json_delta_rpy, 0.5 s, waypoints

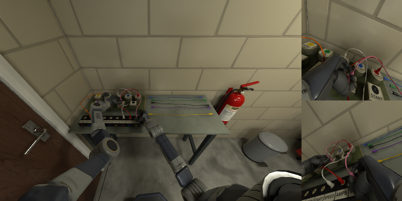R 604 63 52, 39 81 -44, 90 -43 1, 1, tips 18 35 106, 19 56 108, 7 45 63, -10 43 56, -22 42 51. L 762 180 78, 37 -76 -53, -91 -42 -3, 1, tips 18 -35 106, 18 -57 108, 7 -45 63, -10 -43 56, -22 -42 51. Base. Camera 117 -7 626, 75 -6 -66, -8 -100 0

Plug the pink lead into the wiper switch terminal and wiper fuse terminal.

{"right": {"position": {"x": -0.7, "y": -0.2, "z": 11.4}, "rotation": {"roll": -6.5, "pitch": 3.3, "yaw": -0.2}, "grip": 0.07, "thumb": {"thumb_x": -0.2, "thumb_y": -4.5, "thumb_z": 0.0}, "index": {"index_x": -0.9, "index_y": 3.9, "index_z": 0.4}, "middle": {"middle_x": -0.3, "middle_y": -0.5, "middle_z": 0.4}, "ring": {"ring_x": 0.0, "ring_y": 0.0, "ring_z": -0.1}, "little": {"little_x": 0.3, "little_y": 0.1, "little_z": -0.2}}, "left": {"position": {"x": 0.2, "y": 0.3, "z": 16.1}, "rotation": {"roll": 4.7, "pitch": 3.7, "yaw": 0.1}, "grip": 0.07, "thumb": {"thumb_x": -1.3, "thumb_y": 3.5, "thumb_z": 0.9}, "index": {"index_x": -0.9, "index_y": -7.1, "index_z": -0.2}, "middle": {"middle_x": 0.0, "middle_y": 2.2, "middle_z": 11.4}, "ring": {"ring_x": 0.2, "ring_y": 3.1, "ring_z": 9.5}, "little": {"little_x": 1.1, "little_y": 2.1, "little_z": 6.1}}, "base": {"forward": 0.1, "left": -0.2, "turn_left": 0.0}}
